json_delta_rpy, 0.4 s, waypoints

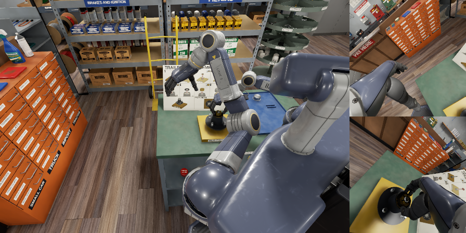R 462 -232 144, 0 0 -100, 63 78 0, 39, tips 15 20 124, 24 74 125, 6 74 126, -10 40 66, -21 39 59. L 484 5 376, 2 -10 -99, -56 -82 7, 96, tips 15 12 123, 21 -106 124, 4 -106 125, -13 -107 122, -28 -104 102. Base. Camera -29 370 813, 61 -39 -69, -55 -84 -2

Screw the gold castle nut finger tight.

{"right": {"position": {"x": 0.5, "y": 1.1, "z": -1.1}, "rotation": {"roll": 0.1, "pitch": -0.2, "yaw": 46.8}, "grip": 0.42, "thumb": {"thumb_x": -0.2, "thumb_y": 0.1, "thumb_z": 0.0}, "index": {"index_x": 0.0, "index_y": -0.3, "index_z": 0.0}, "middle": {"middle_x": 0.0, "middle_y": 0.1, "middle_z": 0.0}, "ring": {"ring_x": -0.1, "ring_y": -0.1, "ring_z": -0.6}, "little": {"little_x": -0.5, "little_y": 0.0, "little_z": -0.6}}, "left": {"position": {"x": -0.2, "y": 0.1, "z": -0.2}, "rotation": {"roll": -0.1, "pitch": -0.1, "yaw": 0.0}}, "base": {"forward": 0.1, "left": -0.1, "turn_left": 0.0}}
